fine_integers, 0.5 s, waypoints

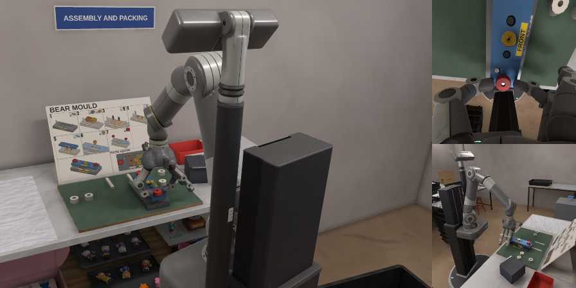R 469 -50 66, 0 0 -100, -15 -99 0, 35, tips 0 -30 158, 30 113 167, 0 28 160, -30 114 166. Base. Camera -639 729 812, 67 -63 -38, -66 -75 6
46877,-5002,6598,31299,-2289,43,3481,0,-3044,15767,3034,11295,16652,0,2767,16030,-3034,11394,16554,0,0,0

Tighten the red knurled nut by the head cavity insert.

46848,-5009,6612,30295,8269,-11,2414,0,-2527,15786,3034,12395,15752,0,2275,16031,-3034,12507,15686,4,1,6
